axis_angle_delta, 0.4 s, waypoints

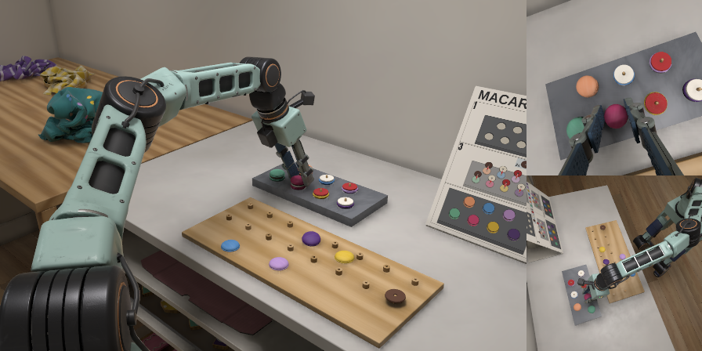R 794 105 855, 38 -13 -91, -33 -94 0, 35. Camera -259 -383 1421, 78 43 -44, 47 -88 -3

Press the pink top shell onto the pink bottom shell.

position: 0.0 -0.1 0.0; rotation: -0.16 -0.09 -0.98 0.9; gripper: 3.3
